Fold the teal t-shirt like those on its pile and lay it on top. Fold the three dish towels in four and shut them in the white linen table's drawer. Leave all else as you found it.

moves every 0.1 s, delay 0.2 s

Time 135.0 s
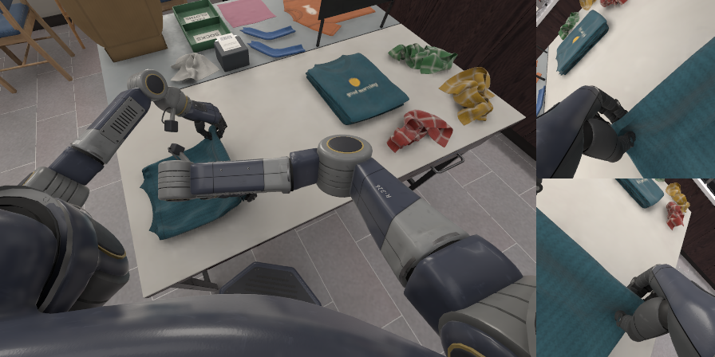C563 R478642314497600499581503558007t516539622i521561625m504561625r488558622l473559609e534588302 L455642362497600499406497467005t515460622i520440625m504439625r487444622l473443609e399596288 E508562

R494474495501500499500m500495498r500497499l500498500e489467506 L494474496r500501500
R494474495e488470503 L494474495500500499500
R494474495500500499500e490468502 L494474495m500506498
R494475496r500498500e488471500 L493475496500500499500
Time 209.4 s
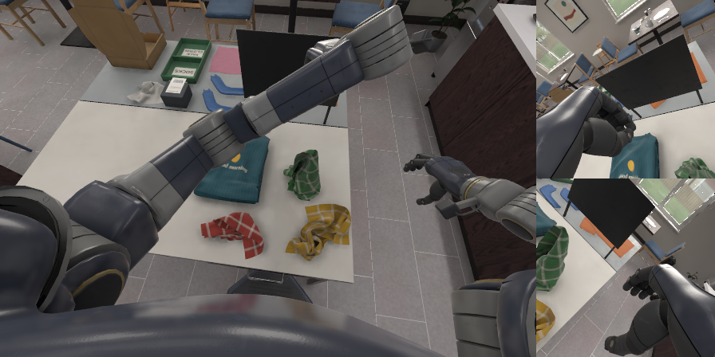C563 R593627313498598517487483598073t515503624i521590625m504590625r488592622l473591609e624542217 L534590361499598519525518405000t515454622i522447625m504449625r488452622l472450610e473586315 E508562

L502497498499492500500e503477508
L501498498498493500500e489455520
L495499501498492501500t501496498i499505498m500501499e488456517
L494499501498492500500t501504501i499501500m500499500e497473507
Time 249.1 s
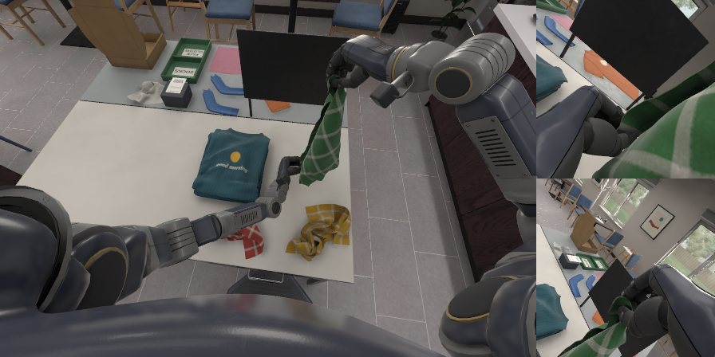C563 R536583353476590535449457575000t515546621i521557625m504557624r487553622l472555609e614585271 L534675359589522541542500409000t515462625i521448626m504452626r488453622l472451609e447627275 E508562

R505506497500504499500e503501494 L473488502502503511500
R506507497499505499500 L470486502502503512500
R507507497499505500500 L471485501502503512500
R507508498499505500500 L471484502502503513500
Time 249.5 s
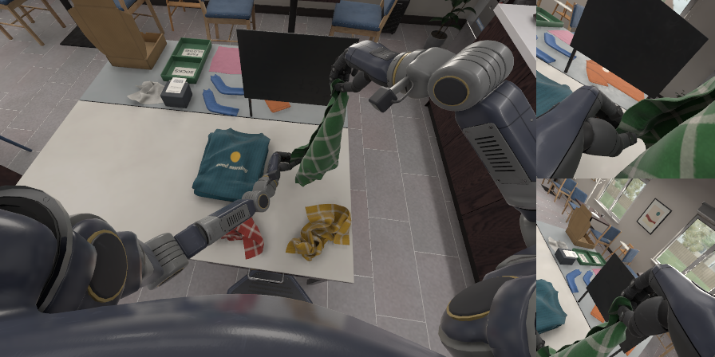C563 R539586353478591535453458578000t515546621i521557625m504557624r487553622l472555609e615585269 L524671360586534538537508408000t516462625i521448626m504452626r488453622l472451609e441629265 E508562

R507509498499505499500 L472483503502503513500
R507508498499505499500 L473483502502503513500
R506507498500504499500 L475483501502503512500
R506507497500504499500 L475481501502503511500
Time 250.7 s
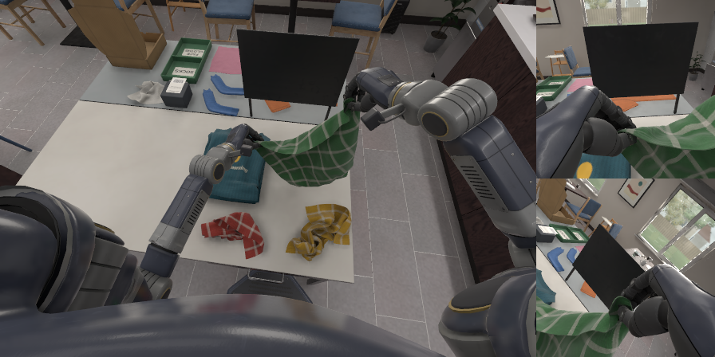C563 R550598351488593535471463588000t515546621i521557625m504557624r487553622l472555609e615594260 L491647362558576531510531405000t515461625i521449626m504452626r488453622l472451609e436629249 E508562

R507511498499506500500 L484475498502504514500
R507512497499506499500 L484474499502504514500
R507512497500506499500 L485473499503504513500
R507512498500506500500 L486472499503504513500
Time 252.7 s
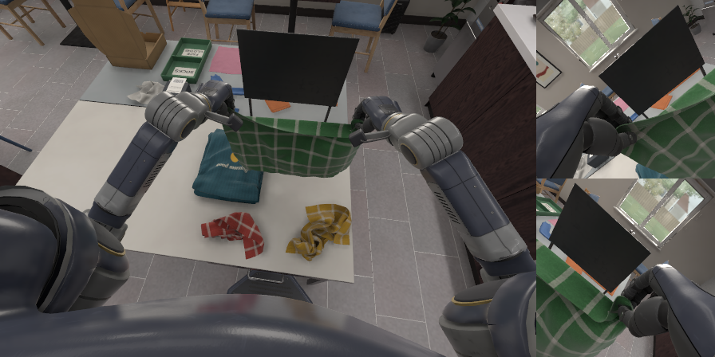C563 R559614350497594534493466594000t515546621i521557625m504557624r487553622l472555609e608606251 L473615362509594533475534409000t515461625i521449626m504452626r488453622l472451609e411615275 E508562

hold
hold
hold
hold
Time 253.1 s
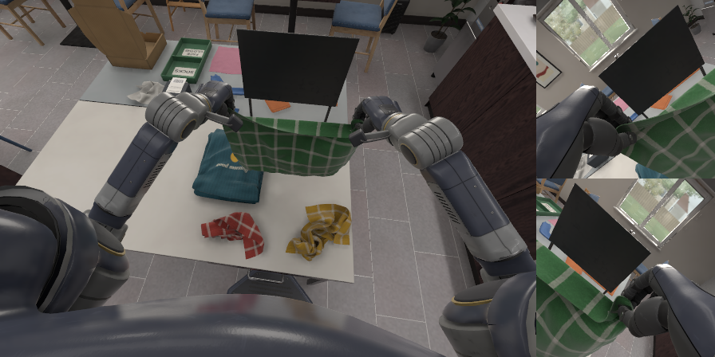C563 R559614350497594534493466594000t515546621i521557625m504557624r487553622l472555609e608606251 L473615362509594533475534409000t515461625i521449626m504452626r488453622l472451609e411616275 E508562

hold
hold
hold
hold
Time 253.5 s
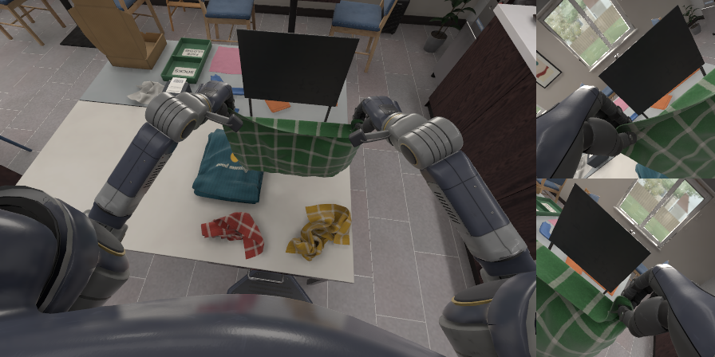C563 R559614350497594534493466594000t515546621i521557625m504557624r487553622l472555609e608606251 L473615362509594533475534409000t515461625i521449626m504452626r488453622l472451609e411616275 E508562

hold
hold
hold
hold
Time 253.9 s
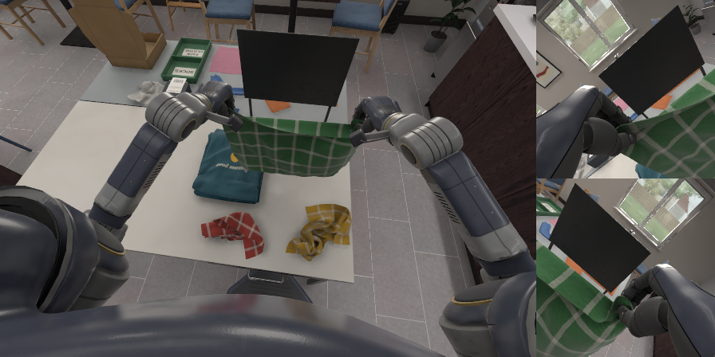C563 R559614350497594534493466594000t515546621i521557625m504557624r487553622l472555609e608606251 L473615362509594533475534409000t515461625i521449626m504452626r488453622l472451609e411616275 E508562

hold
hold
B500503500
B499509500
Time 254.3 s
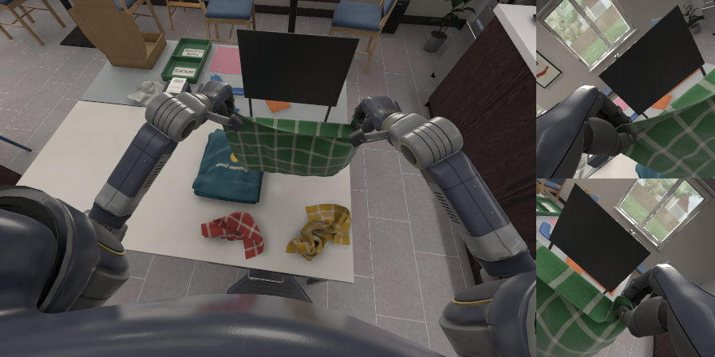C563 R559614350497594534493466594000t515546621i521557625m504557624r487553622l472555609e608606251 L473615362509594533475534409000t515461625i521449626m504452626r488453622l472451609e411616275 E508562

B499515500
L495500499500500500500 B498520500
B498525500
R497499499 B497531500
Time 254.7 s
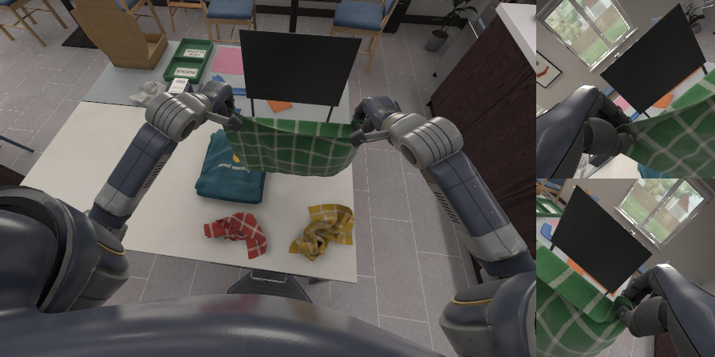C563 R559615350497594534493466594000t515546621i521557625m504557624r487553622l472555609e608606251 L472615362509594533475534409000t515461625i521449626m504452626r488453622l472451609e411616275 E508562

B497536500
B497541500
B496545500
B496549499
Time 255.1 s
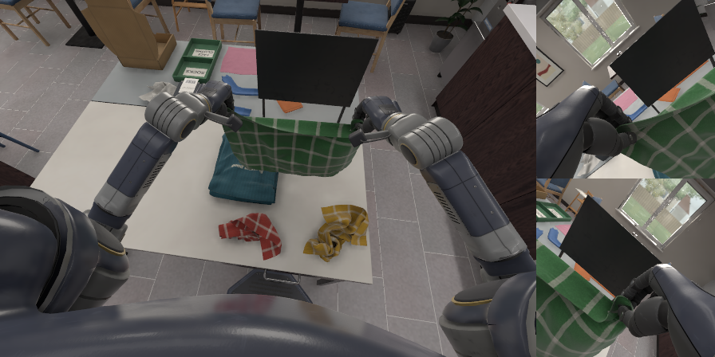C563 R559615350497594534493466594000t515546621i521557625m504557624r487553622l472555609e610606251 L472615362509594533475534409000t515461625i521449626m504452626r488453622l472451609e413616275 E508562

B496552499
B495556500
B495559500
B495562500
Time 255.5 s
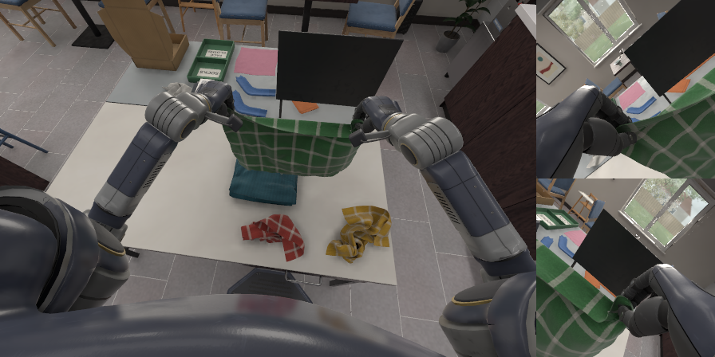C563 R559615350497594534493466594000t515546621i521557625m504557624r487553622l472555609e611606251 L472615362509594533475534409000t515461625i521449626m504452626r488453622l472451609e414616275 E508562

B495564500
B494565500
B494566500
B494567500
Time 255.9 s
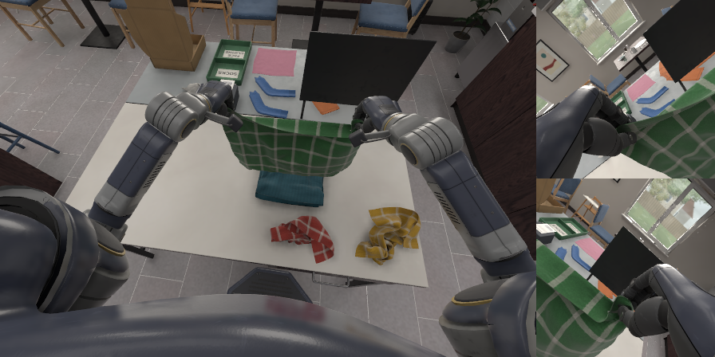C563 R559615350497594534493466594000t515546621i521557625m504557624r487553622l472555609e612606250 L472615362509594533475534409000t515461625i521449626m504452626r488453622l472451609e414616275 E508562

B494568500
L500499499 B494568499
B495567499
B495565500
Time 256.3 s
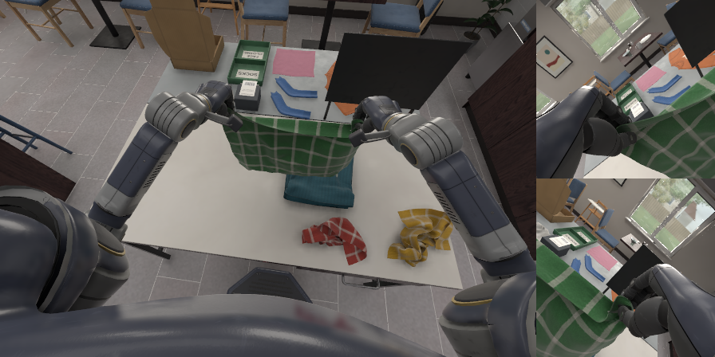C563 R559615350497594534493466594000t515546621i521557625m504557624r487553622l472555609e608606251 L472615362509594533475534409000t515461625i521449626m504452626r488453622l472451609e411616275 E508562

B495563500
B495561500
B495559500
B495556500
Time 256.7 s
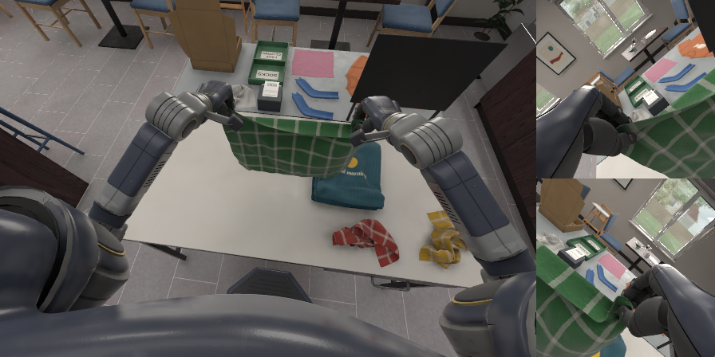C563 R560615350497594534493466594000t515546621i521557625m504557624r487553622l472555609e612606250 L473615362509594533475534409000t515461625i521449626m504452626r488453622l472451609e415615275 E508562

B495553500
B496549500
B496544500
B497540500
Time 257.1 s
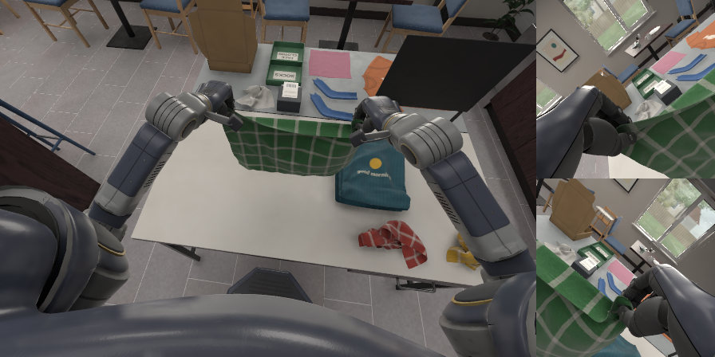C563 R560614350497594534493466594000t515546621i521557625m504557624r487553622l472555609e612606250 L473615362509594533475534409000t515461625i521449626m504452626r488453622l472451609e414615275 E508562

B497535500
B497530499
B498525499
B499520500
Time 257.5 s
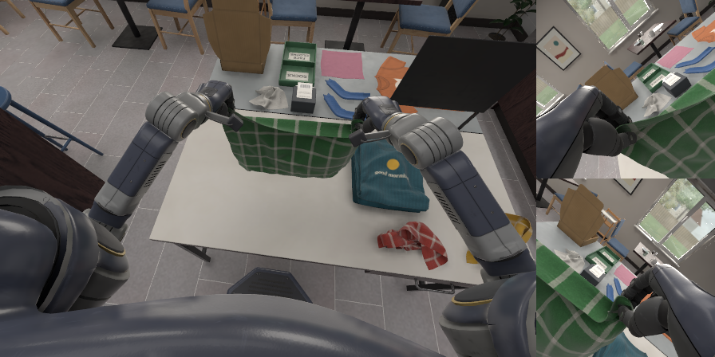C563 R560614350497594534493466594000t515546621i521557625m504557624r487553622l472555609e611606250 L473615362509594533475534409000t515461625i521449626m504452626r488453622l472451609e414615275 E508562

B499514500
B499508500
hold
hold
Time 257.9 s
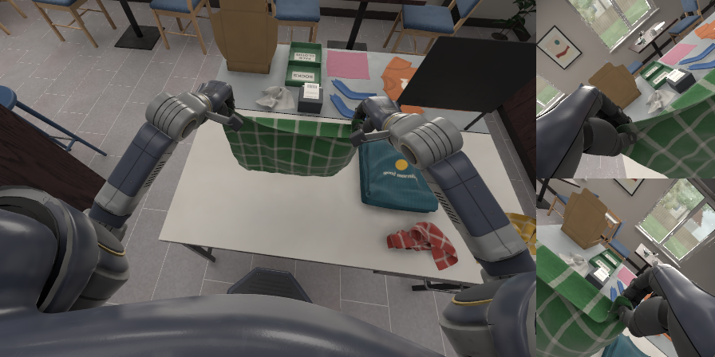C563 R560614350497594534493466594000t515546621i521557625m504557624r487553622l472555609e610606251 L473615362509594533475534409000t515461625i521448626m504452626r488453622l472451609e413615275 E508562

hold
hold
hold
hold
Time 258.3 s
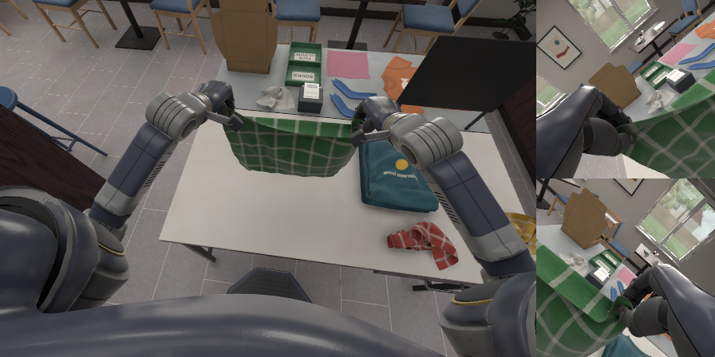C563 R559615350497594534493466594000t515546621i521557625m504557624r487553622l472555609e608606251 L472615362509594533475534409000t515461625i521448626m504452626r488453622l472451609e411615275 E508562

hold
hold
hold
hold
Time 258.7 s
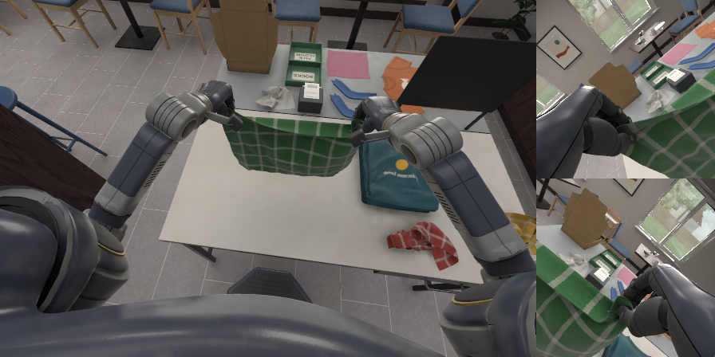C563 R559615350497594534493466594000t515546621i521557625m504557624r487553622l472555609e609606251 L473615362509594533475534409000t515461625i521448626m504452626r488453622l472451609e411615275 E508562

hold
hold
hold
hold
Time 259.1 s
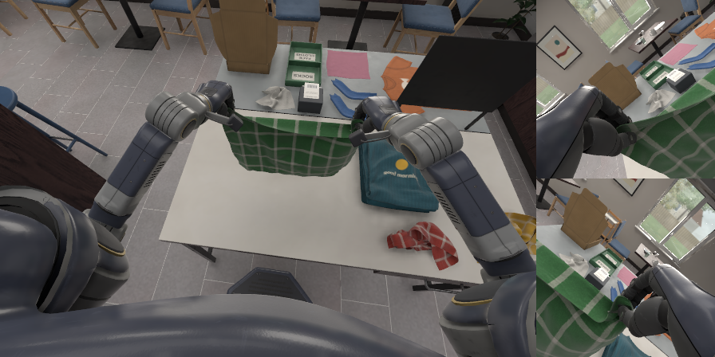C563 R559615350497594534493466594000t515546621i521557625m504557624r487553622l472555609e608606251 L473615362509594533475534409000t515461625i521448626m504452626r488453622l472451609e411615275 E508562

hold
R501499506501500500500 L500500506501500500500
R502500514502500500500 L501500514502500499500
R503502523504500500500 L501501523504500499500
R504502530505500500500 L501503529505500499500
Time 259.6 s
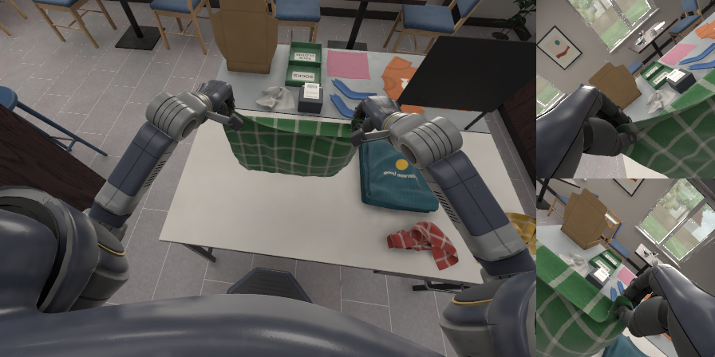C563 R560614351497594535493465593000t515546621i521557625m504557624r487553622l472555609e608606252 L473615363509594533475535410000t515461625i521448626m504452626r488453622l472451609e411615276 E508562

R504503531505500500500 L501504531505500499500
R505504530505500500500e497497515 L501504530505500498500e502494513
R505506529505500500500e497497514 L501505529505500498500e502494513
R504506529506500500500e495498514 L501506528505499499500e504496512
